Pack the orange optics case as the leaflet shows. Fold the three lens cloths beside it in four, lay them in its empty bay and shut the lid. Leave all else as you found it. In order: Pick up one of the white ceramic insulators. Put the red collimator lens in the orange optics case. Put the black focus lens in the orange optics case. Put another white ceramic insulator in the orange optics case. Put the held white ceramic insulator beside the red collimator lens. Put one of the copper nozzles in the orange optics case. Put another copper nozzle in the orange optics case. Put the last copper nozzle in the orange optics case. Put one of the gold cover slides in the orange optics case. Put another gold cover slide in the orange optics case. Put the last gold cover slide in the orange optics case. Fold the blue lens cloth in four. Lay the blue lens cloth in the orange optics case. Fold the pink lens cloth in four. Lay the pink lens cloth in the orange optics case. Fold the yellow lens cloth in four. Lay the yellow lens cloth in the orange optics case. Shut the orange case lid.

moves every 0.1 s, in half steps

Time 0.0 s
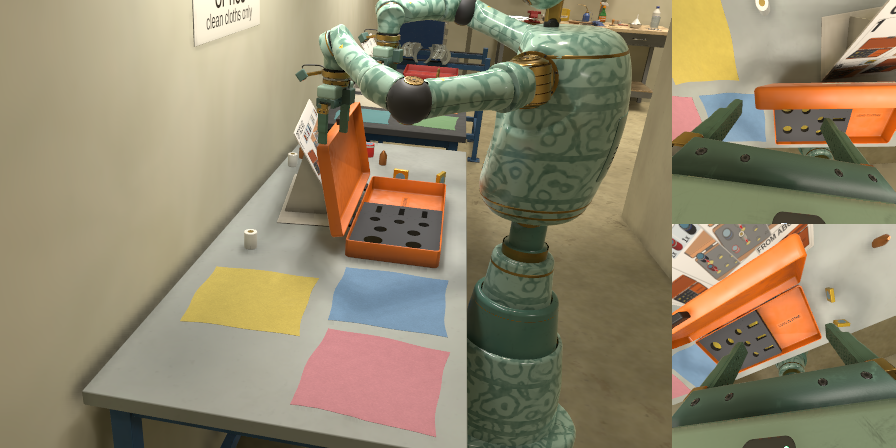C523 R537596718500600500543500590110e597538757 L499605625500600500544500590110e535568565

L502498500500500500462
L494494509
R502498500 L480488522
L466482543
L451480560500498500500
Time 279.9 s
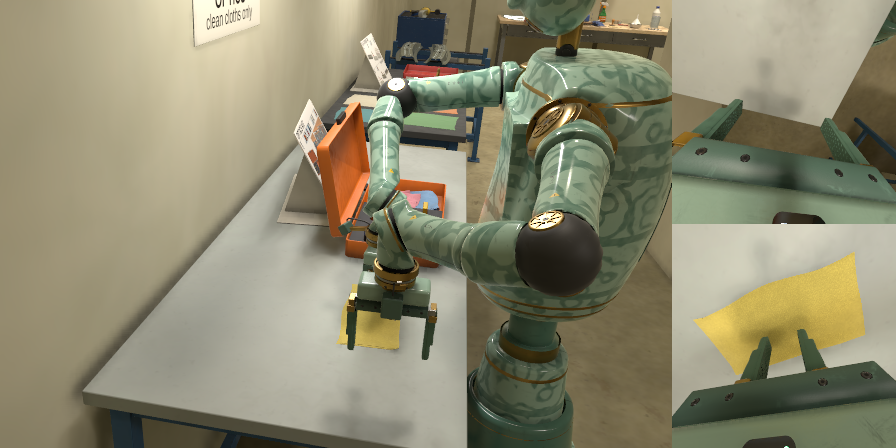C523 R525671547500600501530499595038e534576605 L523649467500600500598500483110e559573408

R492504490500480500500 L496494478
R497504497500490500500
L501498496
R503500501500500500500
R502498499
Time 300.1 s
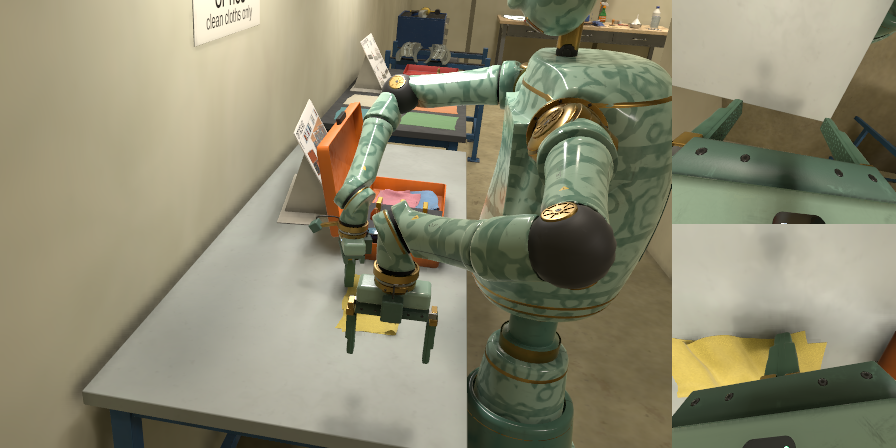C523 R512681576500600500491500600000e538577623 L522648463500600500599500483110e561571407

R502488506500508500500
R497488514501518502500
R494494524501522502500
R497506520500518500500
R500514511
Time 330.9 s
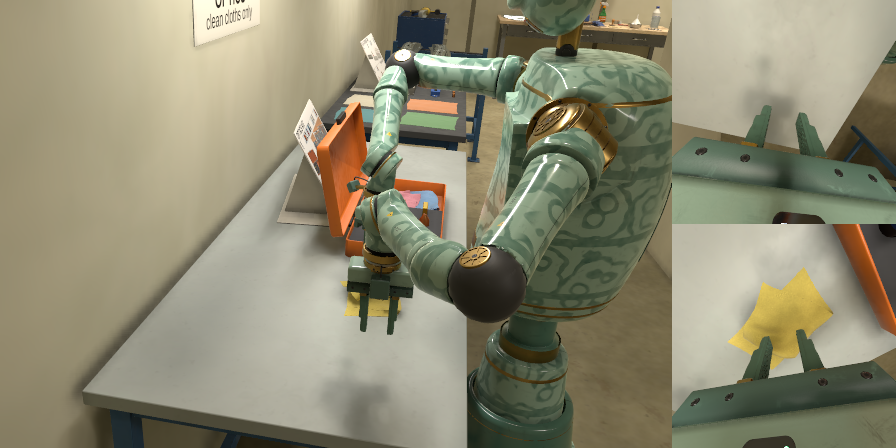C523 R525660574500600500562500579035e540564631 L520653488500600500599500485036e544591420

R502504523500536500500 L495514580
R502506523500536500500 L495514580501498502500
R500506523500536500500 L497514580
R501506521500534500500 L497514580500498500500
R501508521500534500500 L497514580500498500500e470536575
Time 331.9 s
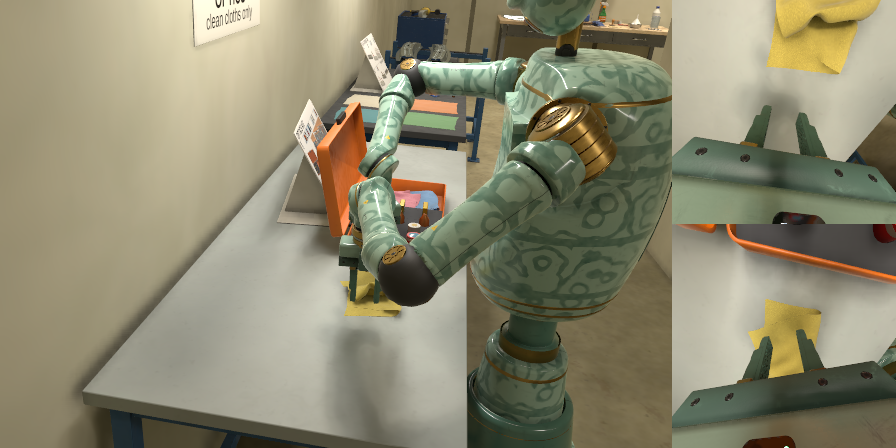C523 R525665586501600500598499518035e546571642 L517663530500600499599500489036e526609458

R499520520501534502500 L498522548503498501500
R498522518500536500500 L499524545501498502500
R497524520500536500500 L499526545500496500500
R499524520500534500500 L499526545
R499518515500528500500 L499522537
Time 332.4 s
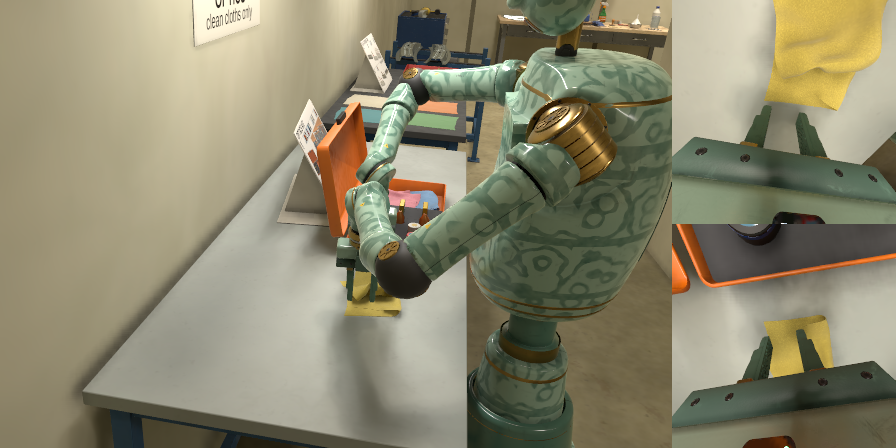C523 R524671591501600500599500488035e550577646 L516670542500600499600500491036e527614471

R499512509500520500500 L499514526
R499506504500510500500 L500506513
L501502502
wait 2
R500500500
hold
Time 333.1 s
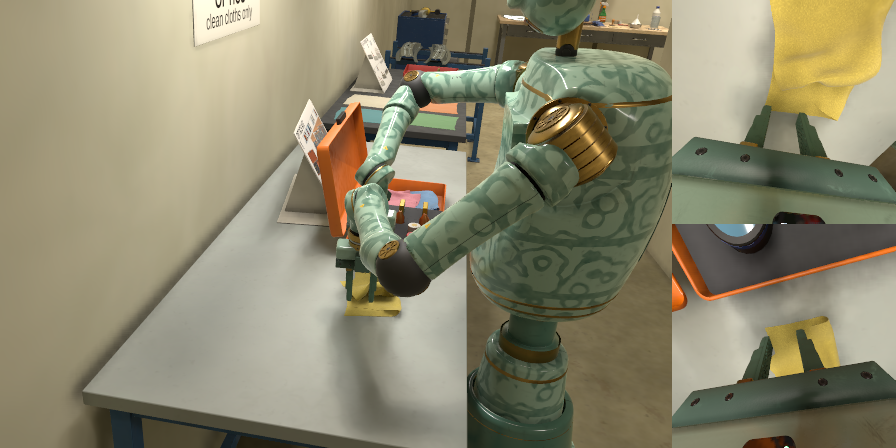C523 R524673593501600500598499479035e551578647 L516672545500600500600500491036e527615475

R501506497501500502503 L500506500500498500500
R501518497499498503500 L500518500500496500500e513514502
R499526498 L502526499
R502528499500498500500 L502528499502498499500
R502522499 L502522499
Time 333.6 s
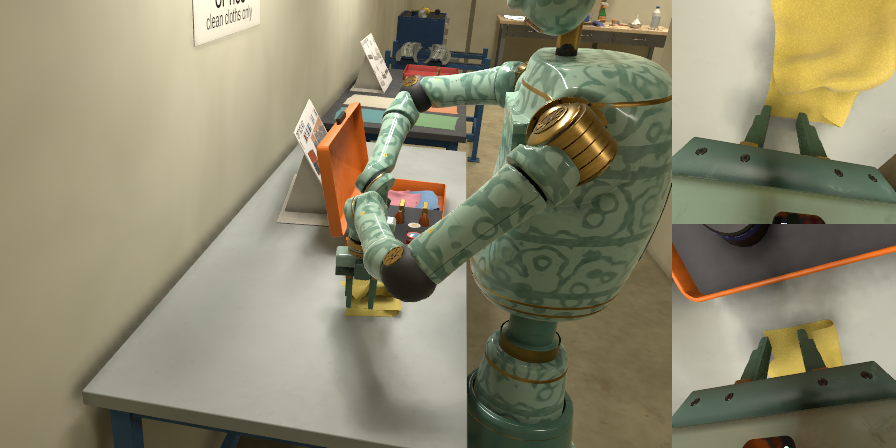C523 R524678592500600500598500480038e551582645 L516677545500600500600500493036e530617475

R500518500 L500518500501498502500
R500514500 L500512500
R502508499 L500508500
R502504499 L502506499
hold
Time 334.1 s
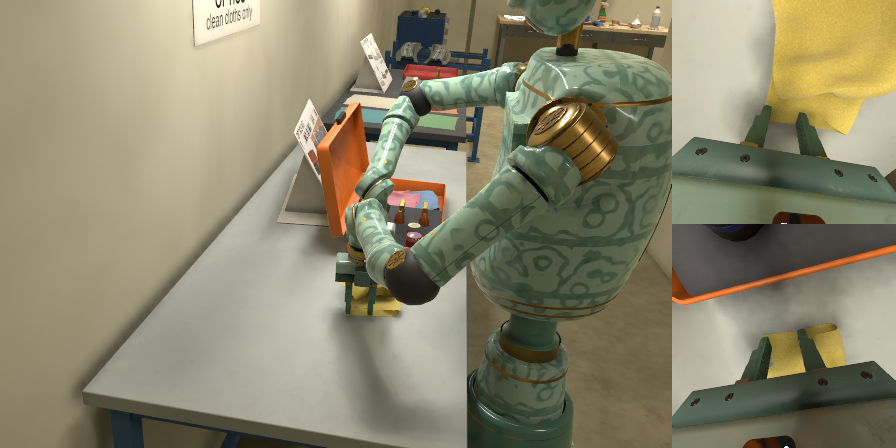C523 R524680592500600500598500481038e551583644 L516680545499600501600501494036e531619475

hold
R500504500501500502490 L502502499499500498493
R500504500501500502490
R500504500500500500503 L499502498500500500500
hold
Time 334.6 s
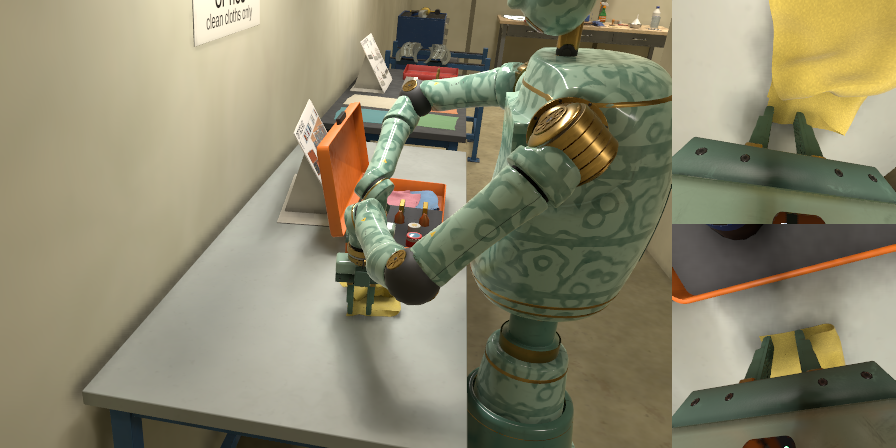C523 R524681592500600499598500481031e551584644 L516680545500600501600500494029e531619475

hold
hold
R503504501501500502492 L500502500500500500494
hold
hold
hold
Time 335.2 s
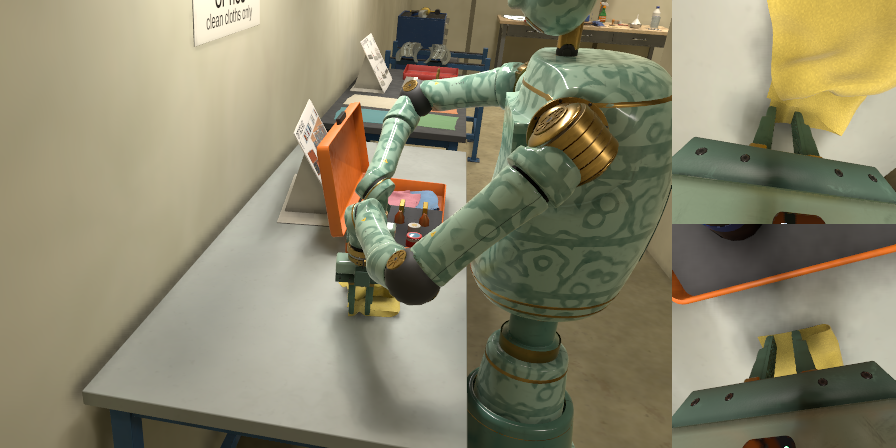C523 R524680592499600499598500481023e551584645 L516680545500600501600500494023e531619475

R498504501502500499495 L499502498500500500494
hold
hold
hold
R501504502501500502492 L501502497498500501494
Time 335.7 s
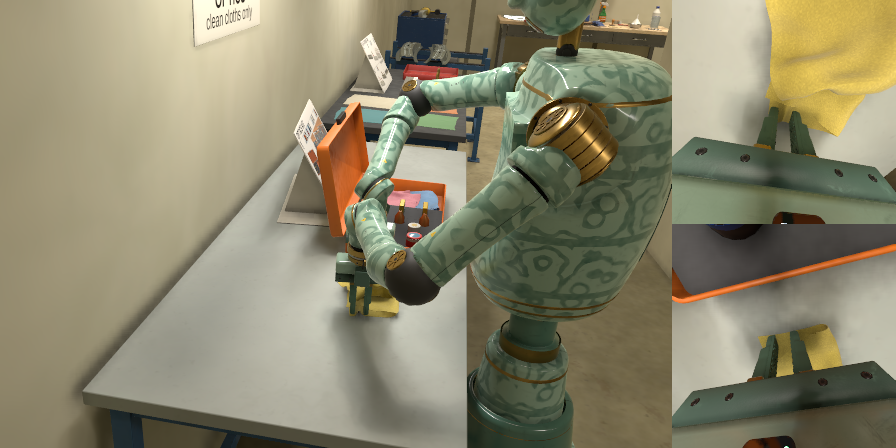C523 R524681592500600500598500481018e550583644 L516680545500600501600500494017e531619475

hold
hold
hold
R501504502500500500495 L500502500500500500494
R501504502500500500495 L500502500500500500494
hold
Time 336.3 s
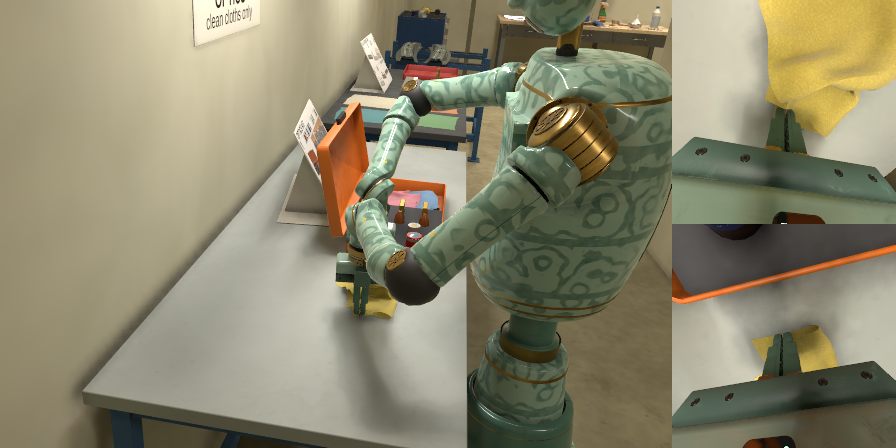C523 R524681592500600499598500481001e551584645 L516680545499600501600501494002e531619475

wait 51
R499498503
R497488503502500499524
R492480503502492499500
R489474504500484500523
R485480506500482500500
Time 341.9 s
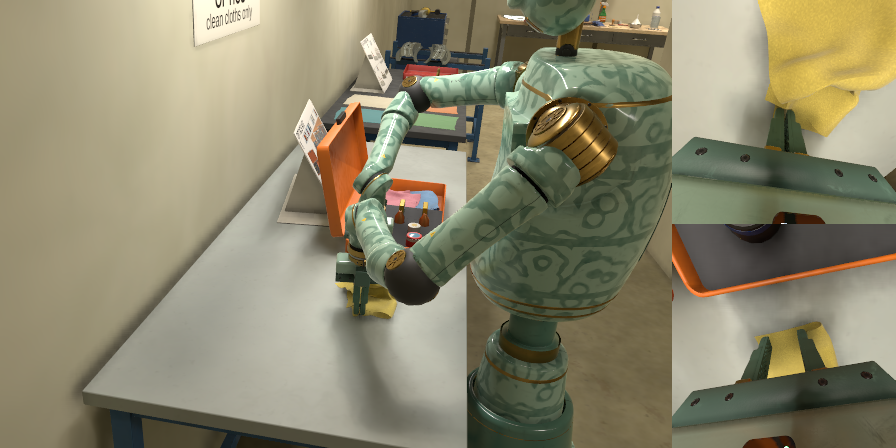C523 R523678593500600500599500485037e550580645 L516680545499600501600501494002e531619475

R483488506501484502500
R490496502500490500500
hold
hold
hold
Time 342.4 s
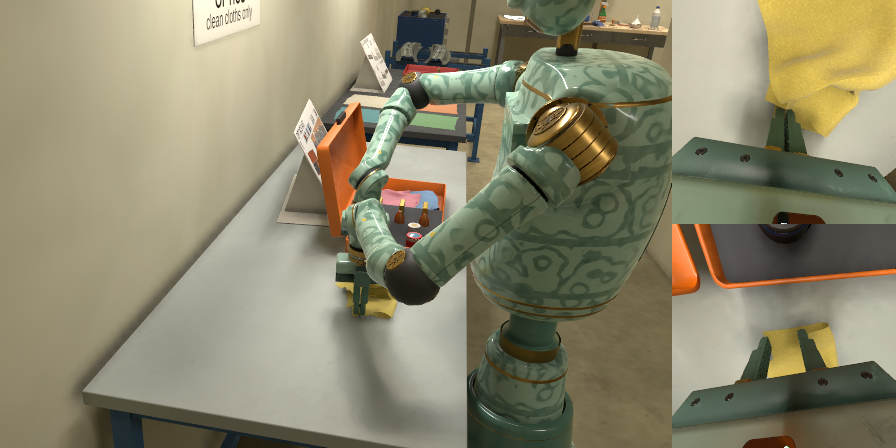C523 R520675593500600500600500495038e549579645 L516680545499600501600501494002e531619475

R501510502500500500497
R499520503
R498522501
R498520501
R498514501
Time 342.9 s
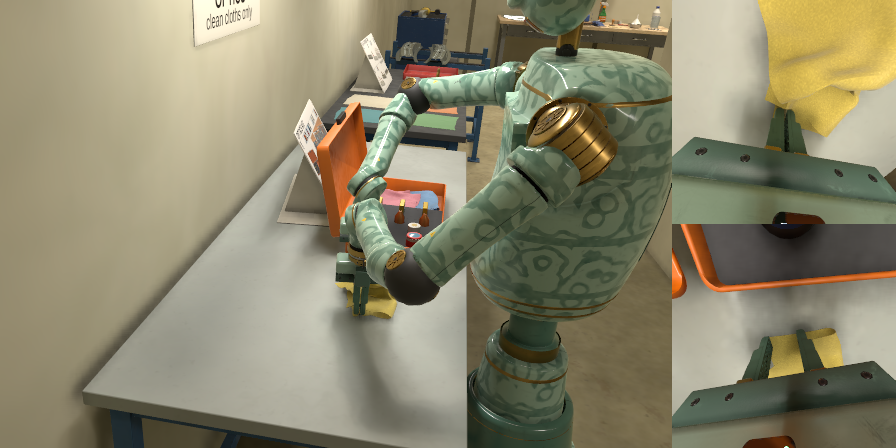C523 R520680594500600500600500495035e549582643 L516680545499600501600501494002e531619475

R500510500
hold
hold
R501504502501500502493
hold
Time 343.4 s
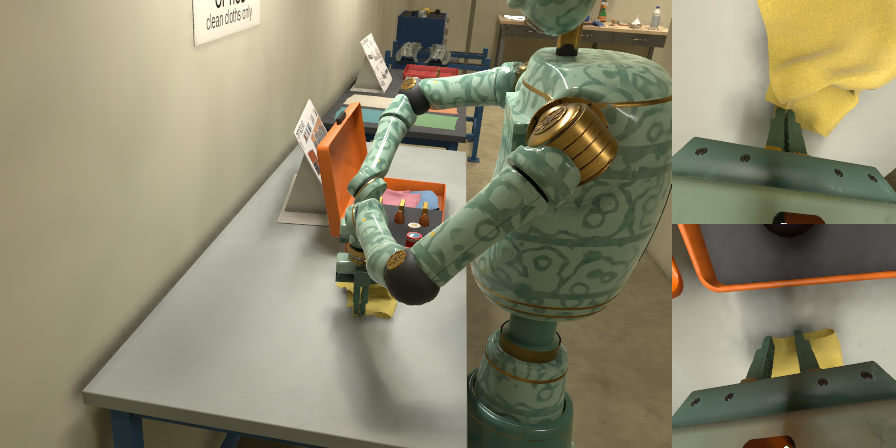C523 R520681594500600500600500495028e549582643 L516680545499600501600501494002e531619475

hold
hold
R500504500500500500494
hold
hold
hold
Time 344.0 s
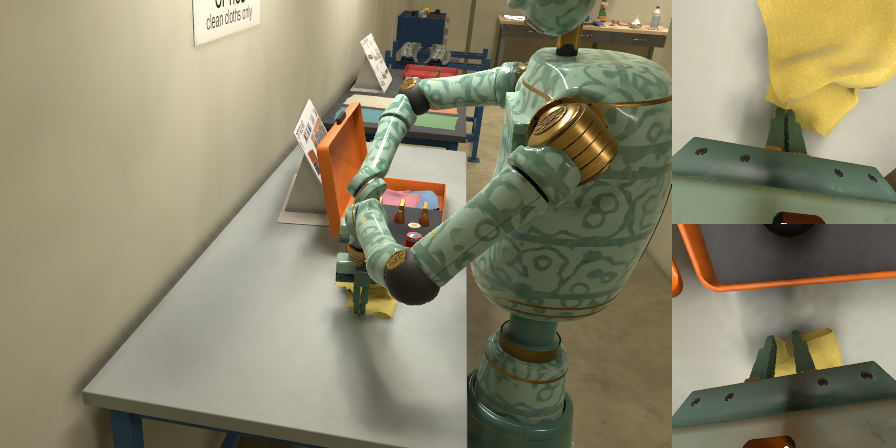C523 R520681594500600500600500495023e549582643 L516680545499600501600501494002e531619475

R501504502500500500494
hold
hold
hold
R501504502501500502493
